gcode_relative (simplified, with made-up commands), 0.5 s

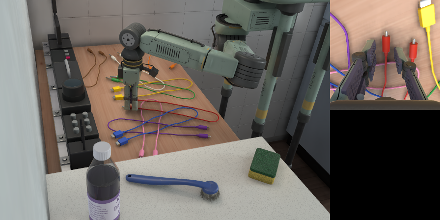R 648 120 32, 0 0 -100, -39 -92 0, 31. Base. Camera 930 1130 714, -31 -77 -56, -94 33 7

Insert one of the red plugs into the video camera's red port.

G91 G1 X0.3 Y-0.1 Z-12.1 A0.2 B0.2 C-0.2 S30.8
